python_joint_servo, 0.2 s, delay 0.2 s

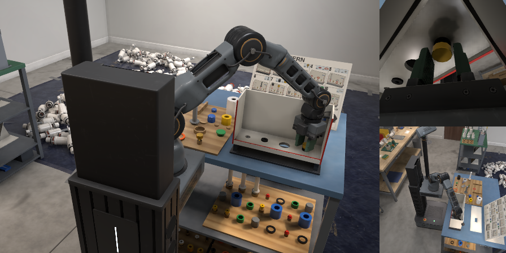R joints 53 43 86 0 52 -17, 373 -418 80, -1 0 -100, -59 -81 0, 34. Torso joints 483. Base. Camera -730 -365 701, 83 29 -48, 35 -94 3
arm.servo_j([0.926, 0.749, 1.501, -0.008, 0.900, -0.295])
arm.gripper.move(0.034)
torso.move(0.483)
base.move(0.000, 0.000, 0.000)

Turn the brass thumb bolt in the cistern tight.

arm.servo_j([0.935, 0.756, 1.488, -0.011, 0.899, -0.875])
arm.gripper.move(0.024)
